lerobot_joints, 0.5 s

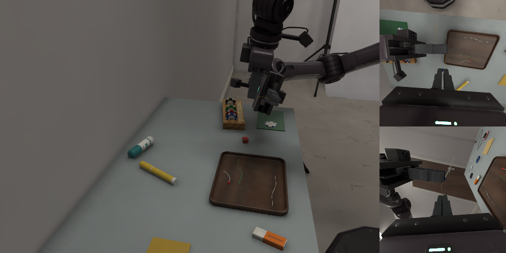R joints 61 11 -60 67 -35 43 -57, 545 193 175, -16 98 15, 25 19 -95, 1. L joints 130 26 -122 71 -80 37 131, 600 202 194, 12 -11 -99, -1 99 -11, 4. Torso joints 574. Camera 591 947 462, 19 -87 -44, -98 -22 0
{"right_j1.pos": 61.2, "right_j2.pos": 11.2, "right_j3.pos": -59.7, "right_j4.pos": 67.3, "right_j5.pos": -34.5, "right_j6.pos": 43.2, "right_j7.pos": -57.5, "right_grip.pos": 1, "left_j1.pos": 129.7, "left_j2.pos": 26.4, "left_j3.pos": -122.3, "left_j4.pos": 70.6, "left_j5.pos": -80.3, "left_j6.pos": 37.4, "left_j7.pos": 131.4, "left_grip.pos": 4, "t1.pos": 574.1}

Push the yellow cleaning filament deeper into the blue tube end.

{"right_j1.pos": 60.4, "right_j2.pos": 12.3, "right_j3.pos": -59.2, "right_j4.pos": 69.4, "right_j5.pos": -34.6, "right_j6.pos": 42.6, "right_j7.pos": -57.2, "right_grip.pos": 4, "left_j1.pos": 129.7, "left_j2.pos": 26.4, "left_j3.pos": -122.3, "left_j4.pos": 70.6, "left_j5.pos": -80.3, "left_j6.pos": 37.4, "left_j7.pos": 131.4, "left_grip.pos": 5, "t1.pos": 574.1}
